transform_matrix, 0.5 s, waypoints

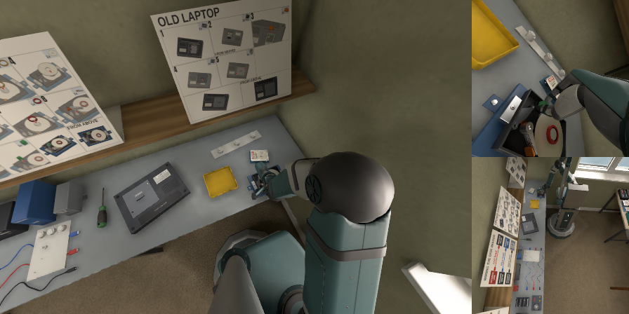R 196 464 52, 20 12 -97, 8 99 14, 2, tips 15 34 124, 16 57 125, 7 44 67. Base. Head 68 62. Camera -36 233 801, 18 43 -88, 93 -38 0
matrix: -0.976 0.079 0.203 0.196 0.105 0.987 0.118 0.464 -0.191 0.137 -0.972 0.052; gripper: 0.002; thumb: 0.015 0.034 0.124; index: 0.016 0.057 0.125; middle: 0.007 0.044 0.067
base: 0.000 0.000 0.000
head: 1.185 1.083

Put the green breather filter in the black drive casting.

matrix: -0.977 0.085 0.196 0.196 0.108 0.988 0.107 0.464 -0.185 0.126 -0.975 0.050; gripper: 0.000; thumb: 0.015 0.038 0.123; index: 0.016 0.054 0.124
base: 0.000 0.000 0.001
head: 1.184 1.082
